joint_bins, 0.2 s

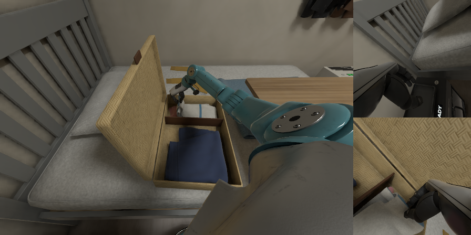R joints 53 46 -10 56 68 -69 -62, 621 -511 106, 2 -15 -99, 79 60 -7, 3, tips 12 30 125, 21 47 124, 3 48 126. L joints -19 33 7 144 13 -61 26, 391 297 113, 10 0 -100, -100 1 -10, 39, tips 15 -20 124, 21 -73 125, 4 -74 126. Torso joints 102. Base. Head -48 48. Camera 222 -59 632, 45 -50 -74, -74 -67 0

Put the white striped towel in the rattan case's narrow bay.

131 125 126 123 127 130 126 0 128 128 128 128 128 128 128 128 128 128 128 128 128 128 128 128 104 128 128 128 128 128 128 128 128 128 128 128 128 128 128 128
